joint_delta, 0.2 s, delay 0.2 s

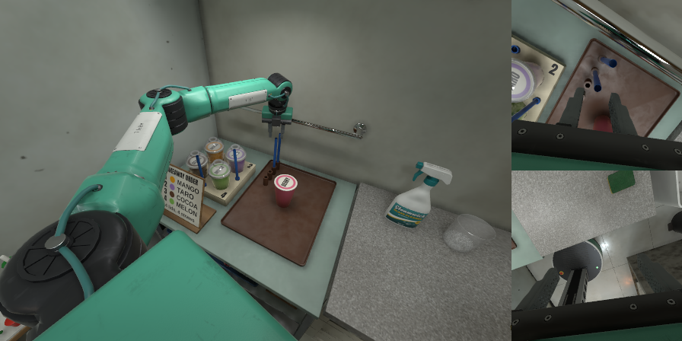R joints -23 133 35 112 -51 80 -140, 489 -308 450, 0 0 -100, 0 -100 0, 110. L joints 89 51 -91 70 -98 82 -129, 730 459 235, 15 8 -98, 51 -86 1, 36. Torso joints 745. Base. Head 40 42. Camera 120 54 692, 57 48 -67, 64 -77 0

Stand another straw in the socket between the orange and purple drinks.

L466487496474492463492500 B500500500
